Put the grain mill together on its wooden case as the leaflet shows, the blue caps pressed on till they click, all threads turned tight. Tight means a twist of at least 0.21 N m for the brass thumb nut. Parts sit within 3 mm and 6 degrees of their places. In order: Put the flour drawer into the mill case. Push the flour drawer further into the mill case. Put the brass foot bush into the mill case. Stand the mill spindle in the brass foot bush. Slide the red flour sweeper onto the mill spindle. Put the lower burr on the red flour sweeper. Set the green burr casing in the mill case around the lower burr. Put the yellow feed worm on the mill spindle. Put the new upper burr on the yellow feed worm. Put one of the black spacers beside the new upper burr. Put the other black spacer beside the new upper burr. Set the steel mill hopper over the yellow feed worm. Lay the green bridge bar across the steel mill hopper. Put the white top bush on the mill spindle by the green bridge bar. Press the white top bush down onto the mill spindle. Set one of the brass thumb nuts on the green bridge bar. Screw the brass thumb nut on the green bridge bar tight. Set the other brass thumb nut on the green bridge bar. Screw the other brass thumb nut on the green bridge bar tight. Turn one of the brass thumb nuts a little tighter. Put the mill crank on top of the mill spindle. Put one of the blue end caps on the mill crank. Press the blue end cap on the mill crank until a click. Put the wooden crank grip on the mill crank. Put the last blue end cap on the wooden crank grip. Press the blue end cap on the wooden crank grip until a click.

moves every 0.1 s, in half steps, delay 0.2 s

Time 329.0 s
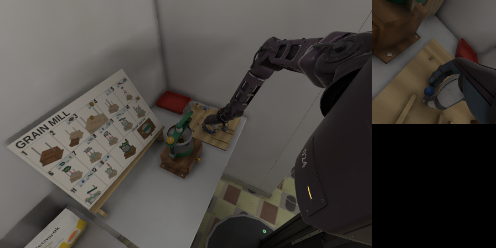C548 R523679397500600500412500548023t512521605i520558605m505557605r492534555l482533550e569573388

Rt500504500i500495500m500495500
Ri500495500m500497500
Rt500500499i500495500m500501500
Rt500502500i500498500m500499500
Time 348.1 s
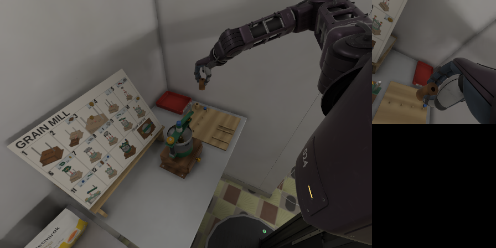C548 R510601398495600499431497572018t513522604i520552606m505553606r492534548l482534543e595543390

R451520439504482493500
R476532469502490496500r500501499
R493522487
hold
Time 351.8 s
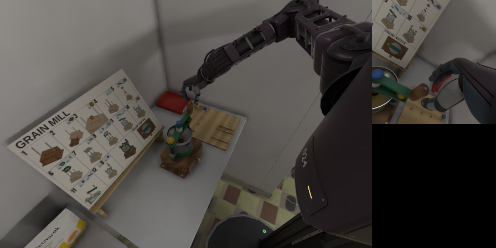C548 R501613386495600494423500564034t513516605i520563605m505563606r492535552l482533547e581548393

R540506602494554499500l500500501
R542534614497548496500r500500502l500500501
R539564612502542496500l500500501
R533586602505540496500l500500501
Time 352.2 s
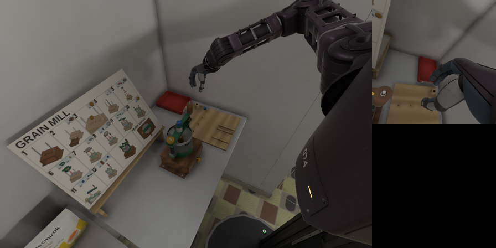C548 R508612403492599490449504586034t513516605i520563605m505563606r492534554l482533548e588546392

R527604588507542495500r500499501l500500501
R525612580509546496500
R522618572509550496500l501500501e419552501
R522622569509552496500
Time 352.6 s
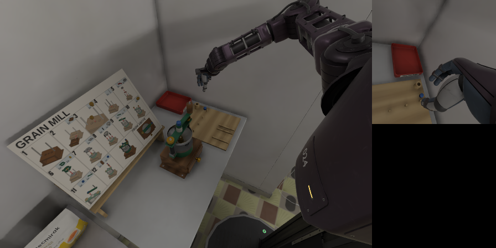C548 R514629423493600495475503597034t513516605i520563605m505563606r492534556l482533549e583549393

R515620563510552499500
R519620554508550498500
R512600536505538498500
R507572520504524500500
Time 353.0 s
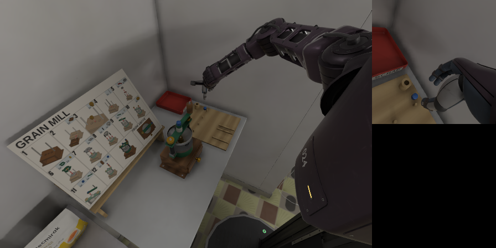C548 R519653437494600502511499599034t513516605i520563605m505563606r492533556l482533550e567561392

R503540506
hold
hold
hold
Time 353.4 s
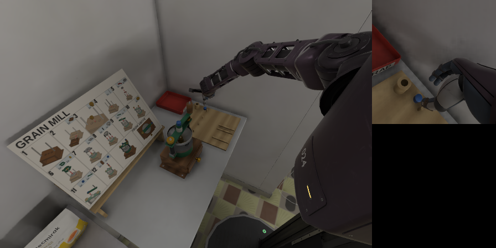C548 R520666442494600505525497597034t513516605i520563605m505563606r492533556l482533550e555575385

hold
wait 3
R502504496e494504499
R502516496e494518499
R499530497e495534497
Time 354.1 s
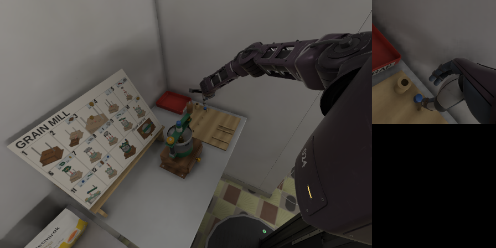C548 R520666442494600505525496597034t513516605i520563605m505563606r492533556l482533550e555576385

R499538497e496542498
R501534498e501538503
R501520498e503524504
hold
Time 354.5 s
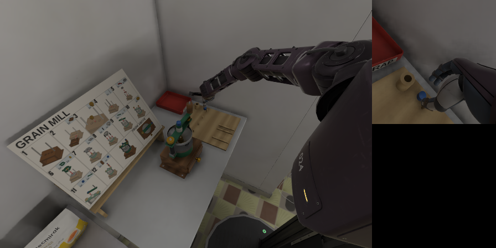C548 R520671441494600505525496597034t513516605i520563605m505563606r492533556l482533550e554581385

hold
hold
hold
hold
